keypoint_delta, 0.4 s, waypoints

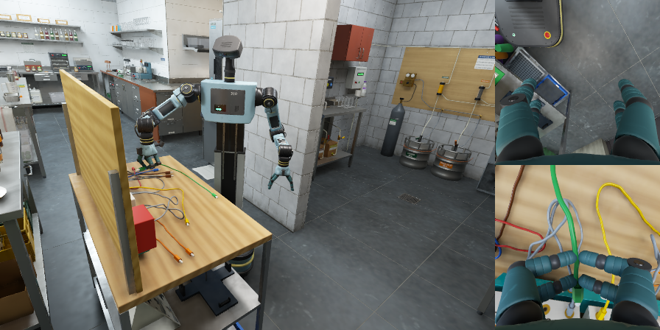R -449 554 1198, 1 100 0, 80 -1 -60, 1, tips 19 -8 109, 19 9 109, -19 9 108, -19 -8 109. L 231 705 1377, 0 100 0, 100 0 -6, 112, tips 19 66 131, 19 -66 131, -19 -66 131, -19 66 131. Base. Camera 1540, 2 39 92, 100 -5 0

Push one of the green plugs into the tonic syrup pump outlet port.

R421530491506500501493501501t500515485i500478477m500479479r500520478 L500500500t500500500r500500500 B500500500
